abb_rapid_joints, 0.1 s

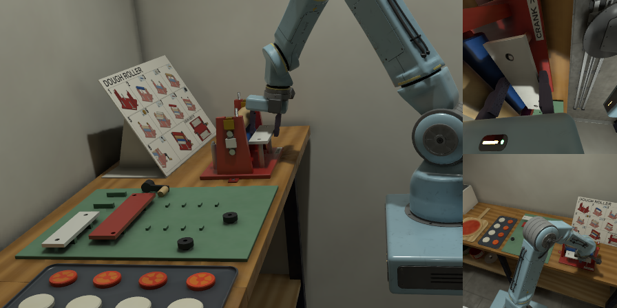R joints 16 23 -21 116 13 42 -155, 456 -233 84, 17 0 -99, -99 -1 -17, 52. Torso joints 497. Base. Camera 189 1203 469, 25 -93 -29, -97 -23 -11
MoveAbsJ [16.1,23.2,-20.8,116.4,12.7,41.8,-154.7], vmax, fine, tool0;
g_MoveTo 52.5;
Set_torso [497.1];
Set_base [0.0,0.0,0.0];

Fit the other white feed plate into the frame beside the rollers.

MoveAbsJ [16.0,22.6,-21.1,116.3,12.0,42.6,-154.5], vmax, fine, tool0;
Set_base [0.0,0.2,0.0];
